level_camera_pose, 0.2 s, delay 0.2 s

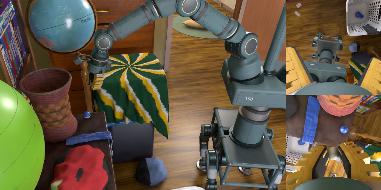R -194 583 877, -27 96 -11, -57 -7 82, 16. L 577 323 559, 0 100 0, -100 0 8, 87. Camera 794, 1 59 81, 100 -2 0
R451646469473596489443493582016 L644581390500600500400500508087

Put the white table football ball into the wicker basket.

R439626468451585483451488587012
